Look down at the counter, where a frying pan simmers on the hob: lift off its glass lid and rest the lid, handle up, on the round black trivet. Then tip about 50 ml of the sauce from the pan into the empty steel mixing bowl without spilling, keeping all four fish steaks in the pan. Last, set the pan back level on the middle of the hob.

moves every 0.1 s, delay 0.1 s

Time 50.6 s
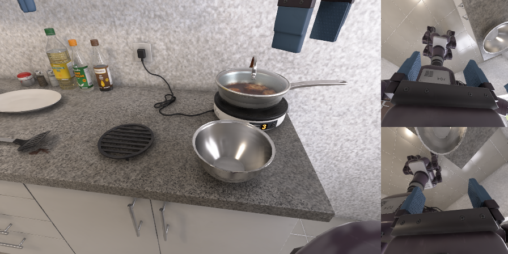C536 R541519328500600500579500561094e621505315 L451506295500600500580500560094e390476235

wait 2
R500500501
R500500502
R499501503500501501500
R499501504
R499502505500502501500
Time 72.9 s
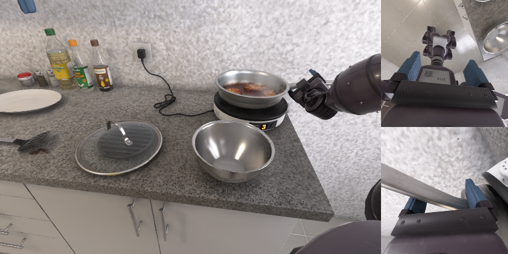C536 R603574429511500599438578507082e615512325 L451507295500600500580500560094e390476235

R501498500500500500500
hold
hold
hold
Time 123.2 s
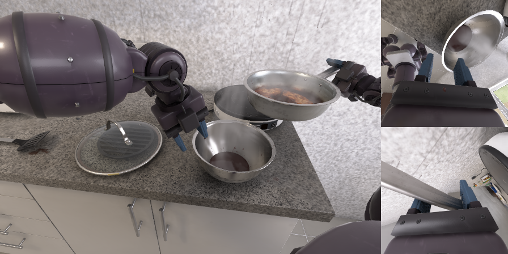C536 R613562422450498587450582473062e619506318 L501573337529595515584468544046e419516278

hold
hold
L501504499
L503510500
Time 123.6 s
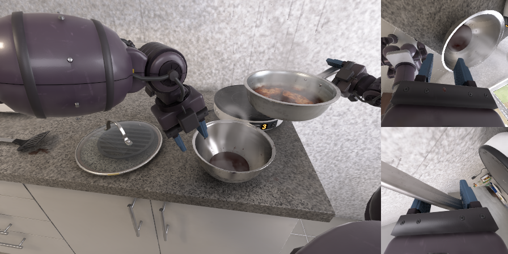C536 R613562422450498587450582473062e619506318 L501573337529595515584468544046e419516278

L506519500
L508525501
L509529501
L510528501500500500495
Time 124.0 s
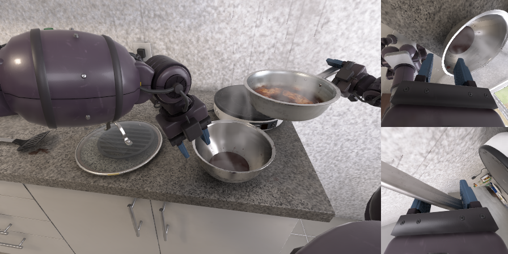C536 R613562422450498587449582473062e619506318 L503580337529595515584468544046e421520279

L508524501
L506519501500500500490
L503514502
L503510501
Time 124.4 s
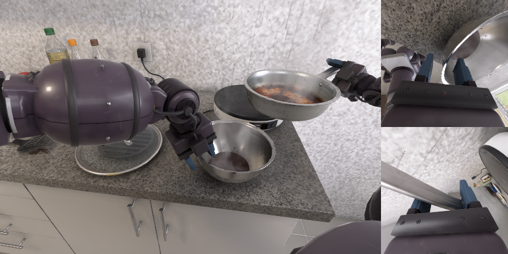C536 R613562422450498587449582473062e619506318 L507590338529595515584468544045e425526281

L502505500
hold
hold
L499499498501500499464
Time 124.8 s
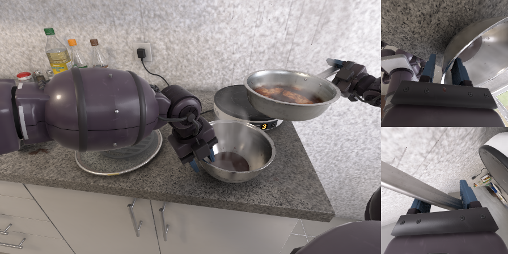C536 R613562422450498587449582473062e619506318 L508593339528595515584468544036e426528282

hold
L499499499500500500500
hold
hold
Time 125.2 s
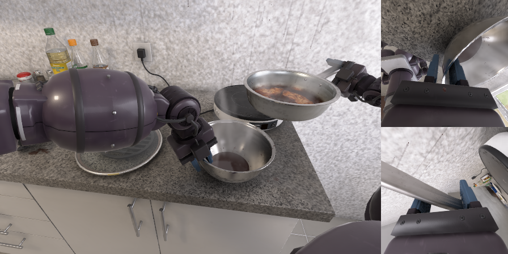C536 R613562422450498587449582473062e619506318 L508593339529594515584467544019e426528281

L501498499
R499496498
hold
hold
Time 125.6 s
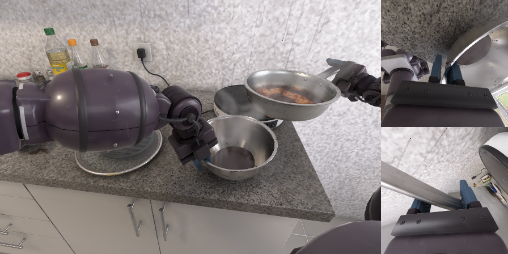C536 R613562422450498587449582473062e619506318 L508593339528595514584468544015e426528282

hold
hold
hold
hold
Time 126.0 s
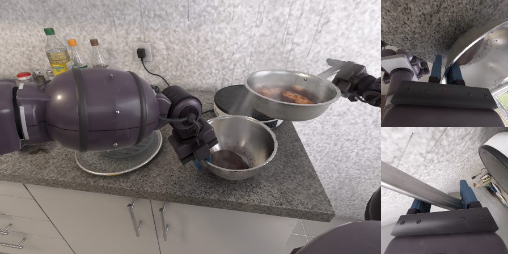C536 R613562422450498587449582473062e619506318 L508593339528595514584469544015e426528282

L500497499
hold
hold
hold
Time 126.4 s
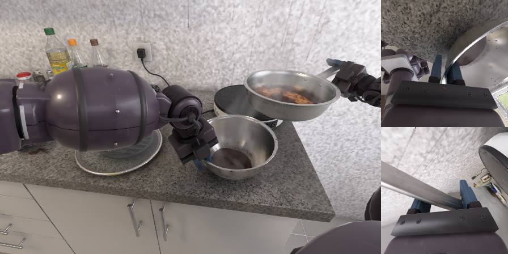C536 R613562422450498587449582473062e619506318 L508593339528595514584469544015e427528282

hold
L499496499
L499493499
L498488498
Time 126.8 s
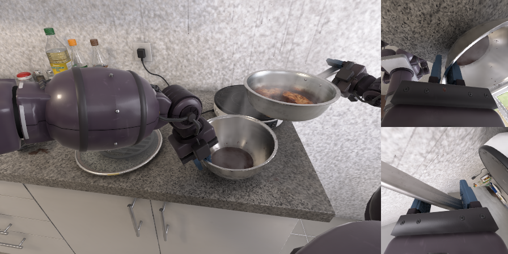C536 R613562422450498587450582473062e619506318 L508593339528595514584469544015e426528282

L497485497
L495481496e493487497
L494482496501500498500e492487496
L494485496e492490497
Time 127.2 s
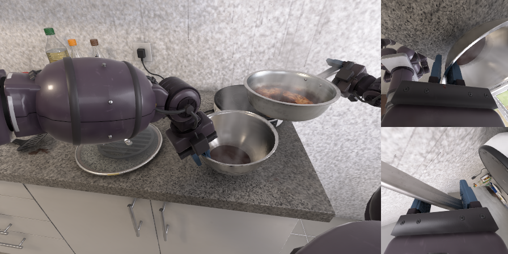C536 R613562422450498587450582473062e619506318 L507588338528595514584469544015e425525281

L496491497e494496498
L498495498
hold
hold
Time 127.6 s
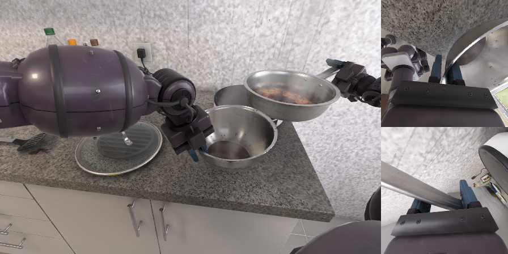C536 R613562422450498587450582473062e619506318 L505584337529595515584468544015e423522280

hold
hold
hold
hold
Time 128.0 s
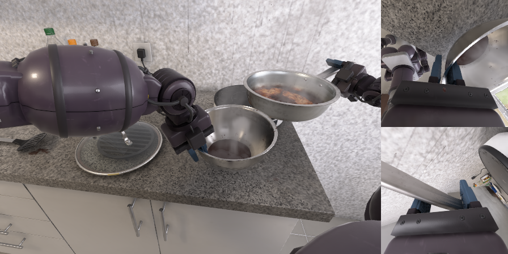C536 R613562422450498587450582473062e619506318 L505584337529595515584468544015e423522280

hold
L500499499
hold
hold
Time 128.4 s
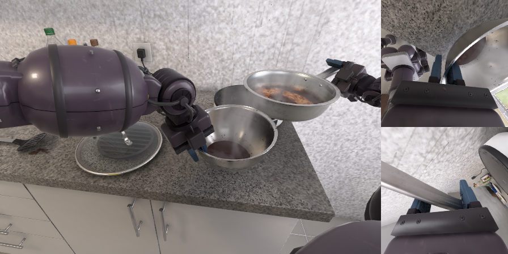C536 R613562422450498587449582473062e619506318 L505584337529595515584468544015e423522280

hold
hold
hold
hold
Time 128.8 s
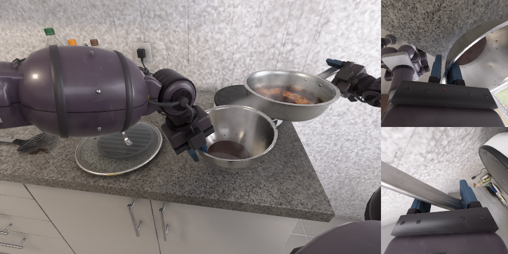C536 R613562422450498587450582473062e619506318 L505584337529595515584468544015e423522280

hold
hold
hold
hold
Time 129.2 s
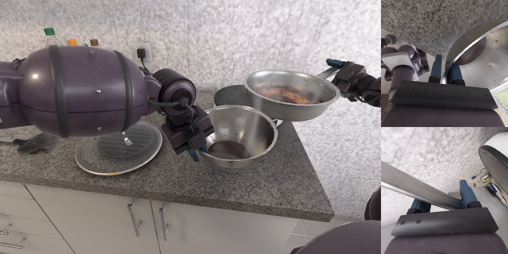C536 R613562422450498587449582473062e619506318 L505584337529595515584468544015e423522280

hold
hold
hold
hold
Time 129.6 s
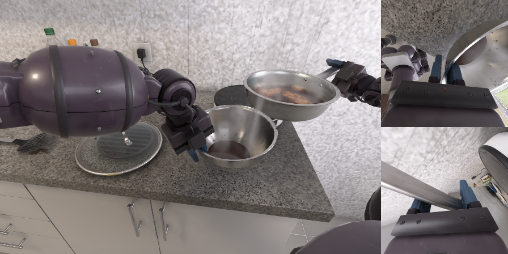C536 R613562422450498587449582473062e619506318 L505584337529595515584468544015e423522280

hold
hold
hold
hold
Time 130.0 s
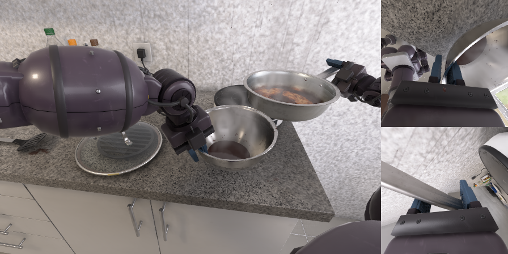C536 R613562422450498587449582473062e619506318 L505584337529595515584468544015e423522280

hold
hold
hold
hold
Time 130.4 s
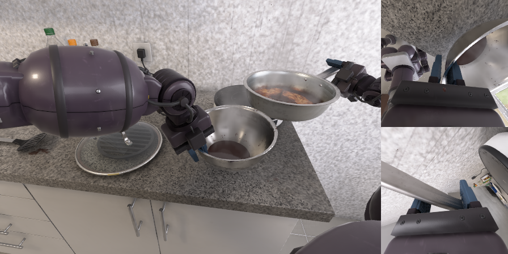C536 R613562422450498587449582473062e619506318 L505584337529595515584468544015e423522280

hold
hold
hold
hold
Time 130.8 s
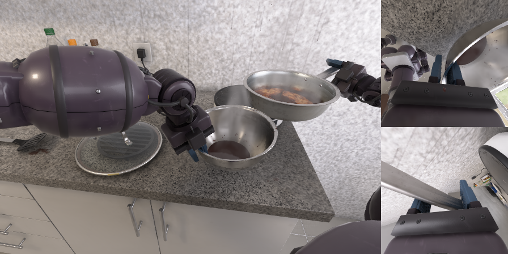C536 R613562422450498587449582473062e619506318 L505584337529595515584468544015e423522280

hold
hold
hold
hold
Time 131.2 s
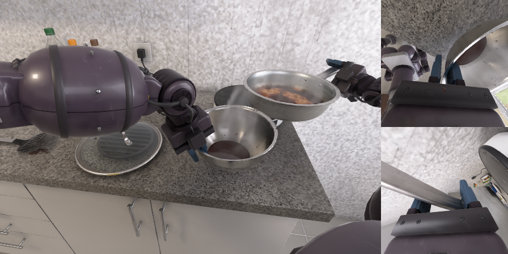C536 R613562422450498587449582473062e619506318 L505584337529595515584468544015e423522280

hold
hold
hold
hold
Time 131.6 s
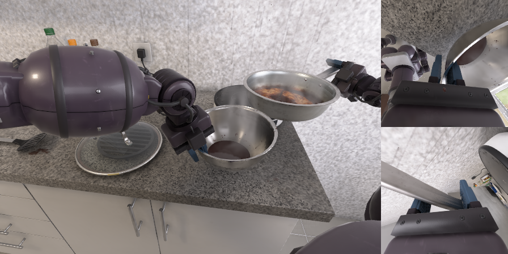C536 R613562422450498587449582473062e619506318 L505584337529595515584468544015e423522280

hold
hold
hold
hold
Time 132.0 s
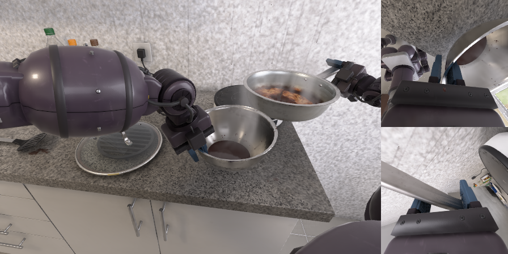C536 R613562422450498587449582473062e619506318 L505584337529595515584468544015e423522280

hold
hold
hold
hold
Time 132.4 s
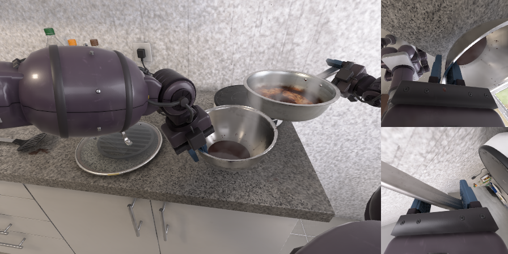C536 R613562422450498587449582473062e619506318 L505584337529595515584468544015e423522280

hold
hold
hold
hold
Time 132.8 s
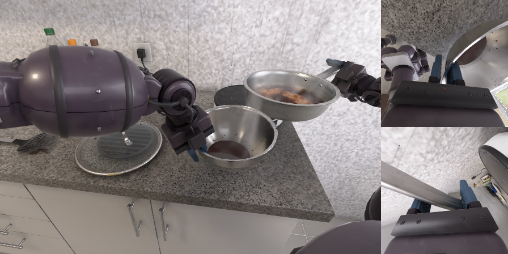C536 R613562422450498587450582473062e619506318 L505584337529595515584468544015e423522280

hold
hold
hold
hold
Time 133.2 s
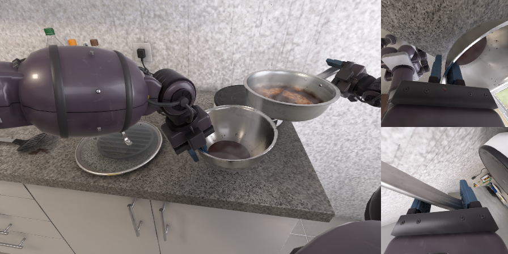C536 R613562422450498587449582473062e619506318 L505584337529595515584468544015e423522280

hold
hold
hold
hold
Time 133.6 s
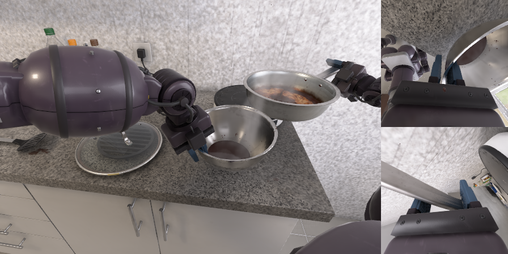C536 R613562422450498587449582473062e619506318 L505584337529595515584468544015e423522280

hold
hold
hold
hold
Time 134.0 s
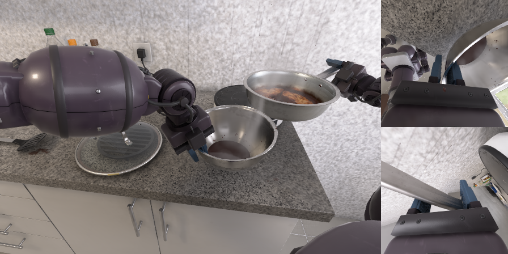C536 R613562422450498587449582473062e619506318 L505584337529595515584468544015e423522280

hold
hold
hold
hold
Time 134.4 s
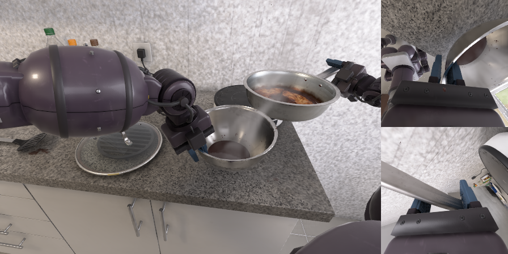C536 R613562422450498587449582473062e619506318 L505584337529595515584468544015e423522280

hold
hold
hold
hold
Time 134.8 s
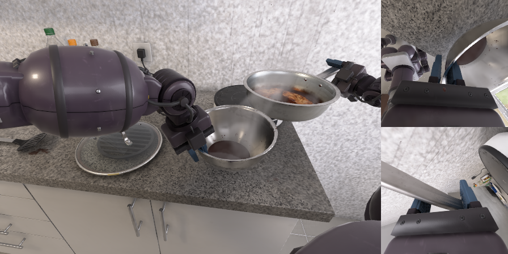C536 R613562422450498587449582473062e619506318 L505584337529595515584468544015e423522280

hold
hold
hold
hold
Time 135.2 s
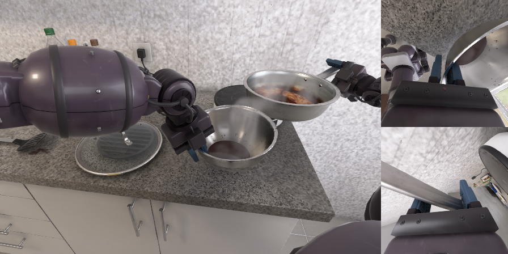C536 R613562422450498587449582473062e619506318 L505584337529595515584468544015e423522280

hold
hold
hold
hold
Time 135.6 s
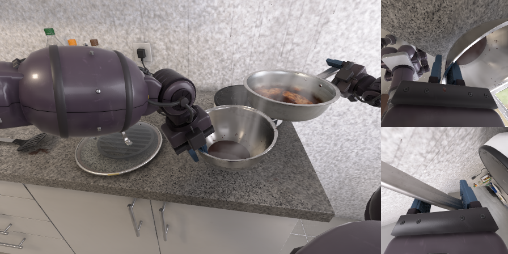C536 R613562422450498587450582473062e619506318 L505584337529595515584468544015e423522280

hold
hold
hold
hold
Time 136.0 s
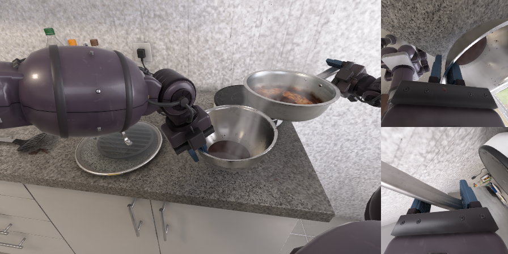C536 R613562422450498587450582473062e619506318 L505584337529595515584468544015e423522280

hold
hold
L497495499
L494492499
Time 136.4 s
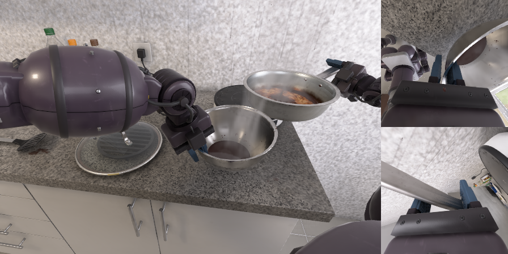C536 R613562422450498587449582473062e619506318 L505584337529595515584468544015e423522280

L489487499
L485483498
R496496498 L479476499
R493496496 L476473498
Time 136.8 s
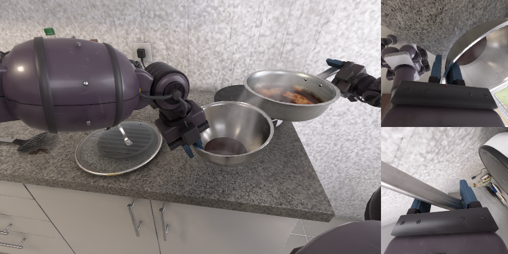C536 R613562422450498587449582473062e619506318 L501580337529595515584468544015e419520279

R487497494496498509500 L473470499
R481498492496497509500 L472471498
R474499491496495509500 L472471498
R469499490495496509500e503497494 L472471498501501499500
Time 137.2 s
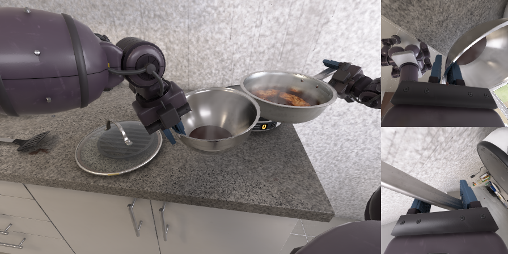C536 R609562420448497586450582472062e619506318 L491570337529595515584468544015e411515274

R464499488495495509500 L471472499501503499500
R461498486496494510500 L470474498500506500500
R460500486495494509500 L469478498500509501500
R460501486495493509500 L470481498500512501500
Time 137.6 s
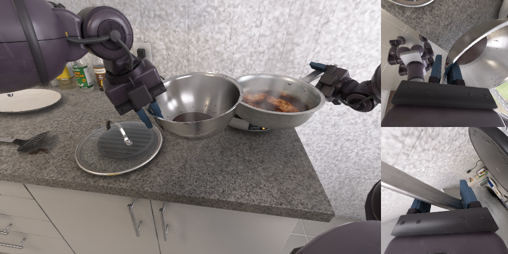C536 R595564416444496583451582470062e620505316 L479559337529595513586468540015e404511269

R460500486495494509500 L472486498500513501500
R460500486495494509500 L476489497500513501500
R461500487495494508500 L478492498500513501500
R460500486495493508500 L479492498500514501500
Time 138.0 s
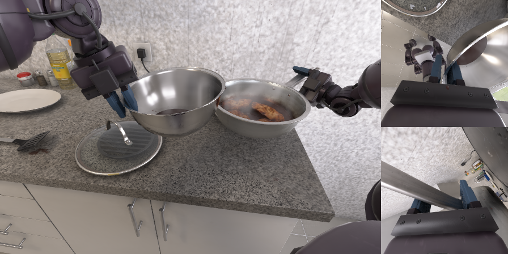C536 R580565411438495578452582467062e620504316 L468553336528596507593471524015e399510266

R461501485495493508500 L478492498500514501500
R460500485494494508500 L478491498500513501500
R460500485494494508500 L478492498500513501500
R461500485493494509500 L479493498500513501500
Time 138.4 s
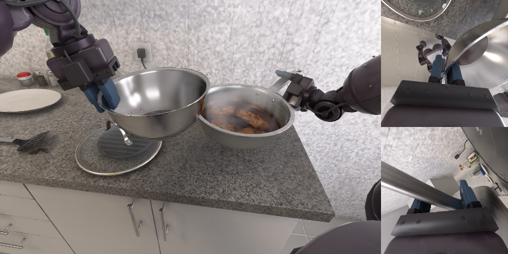C536 R564567406431494573456582465062e619506318 L459550336526596501596474505015e397511264

R461501484493494508500 L479492497500513501500e496495496
R462500484493494508500 L479492497500513501500e497495497
R461501483493494508500 L481492498500511501500
R462501483492493507500 L485494498500509500500
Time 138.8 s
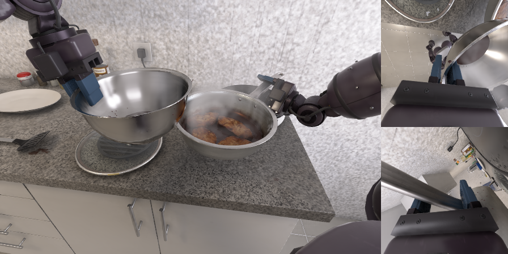C536 R548568400427493568457582462062e617508321 L451548335523597496596476486015e395510262

R462502483492494507500 L489495499500506500500
R463501482492494507500 L493496498500504500500
R462501481493494506500
R462500481492494506500 L500498499499501499500
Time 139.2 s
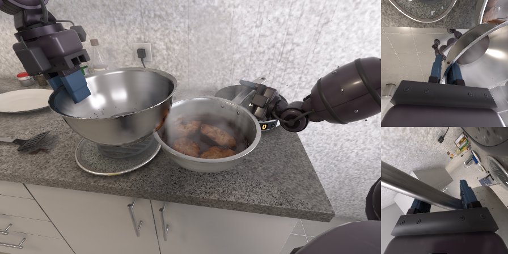C536 R533571394422492562460582459062e615512326 L446547335521597494595478477015e394510262

R463501481492494506500
R463501482491494507500e488508514
R463501482492493506500
R462500482492494506500
